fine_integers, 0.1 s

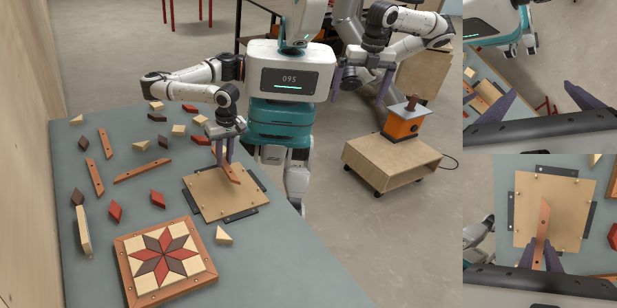R 392 -206 932, -1 -1 -100, 49 -87 0, 23. L 316 198 1172, 0 0 -100, 0 100 0, 128. Base. Camera 1266 -131 1657, -79 -5 -62, -9 99 4
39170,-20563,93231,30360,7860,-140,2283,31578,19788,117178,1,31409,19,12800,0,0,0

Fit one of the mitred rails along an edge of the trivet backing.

40343,-14955,93231,30340,8107,-9,1290,31575,19816,117157,-1,31415,-2,12800,-4,-2,-1
